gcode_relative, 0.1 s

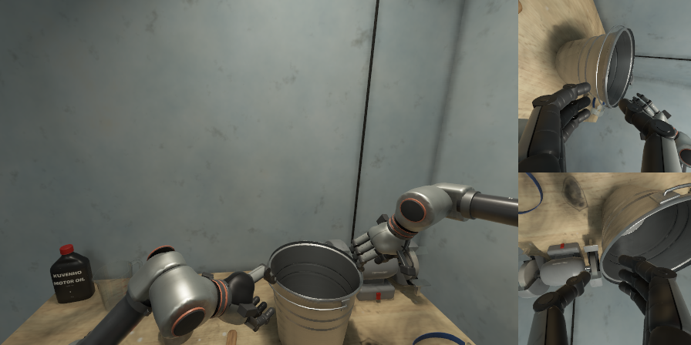R 698 -301 313, 46 16 -87, -13 98 12, 41, tips 0 -30 144, 23 29 146, 0 29 146, -23 29 146. L 582 -12 303, 64 -59 -50, 35 -36 87, 42, tips 0 30 145, 23 -29 146, 0 -29 146, -23 -29 146. Base. Camera 144 0 695, 97 1 -23, 1 -100 0

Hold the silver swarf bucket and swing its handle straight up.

T1 G91 G1 X0.7 Y0.0 Z-1.0 A0.0 B0.0 C0.0 S42.0
T2 G91 G1 X0.2 Y-0.6 Z-0.5 A0.0 B0.0 C0.0 S42.2
